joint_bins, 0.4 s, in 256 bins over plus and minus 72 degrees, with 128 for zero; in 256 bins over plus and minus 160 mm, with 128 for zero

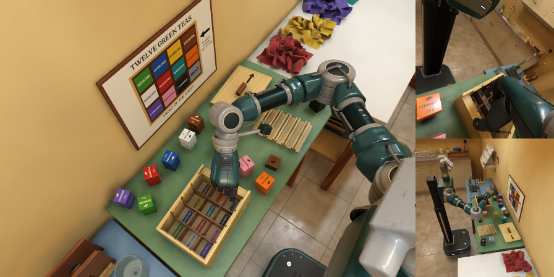R joints 78 51 -78 112 117 -77 -63, 398 -70 115, 0 1 -100, -52 86 1, 41, tips 15 9 125, 15 85 125, 7 44 74, -10 40 66, -21 39 59. Torso joints 625. Base. Camera 220 189 887, 36 -39 -85, -82 -57 -9

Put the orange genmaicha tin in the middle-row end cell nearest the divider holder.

126 133 129 134 133 90 76 95 128 130 128 128 125 128 128 128 128 128 128 128 128 128 128 128 128 128 128
